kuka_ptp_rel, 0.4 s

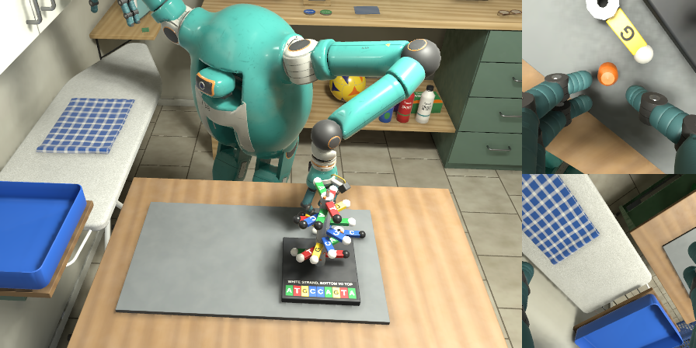R joints -9 147 64 89 -34 108 139, 313 -201 459, 0 0 -100, 0 100 0, 126, tips 0 -75 146, 12 74 147, -12 74 147. L joints 93 117 -100 129 -86 66 14, 288 438 69, 0 0 -100, 96 -27 0, 28, tips 0 23 145, 12 -22 147, -12 -22 147. Torso joints 468. Base. Camera 1139 821 949, -64 -43 -64, -56 83 0

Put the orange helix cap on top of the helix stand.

L: PTP_REL {A1 -0.56, A2 -0.44, A3 -0.40, A4 -0.07, A5 -0.60, A6 -0.86, A7 0.57}
L: GRIP(28.1)
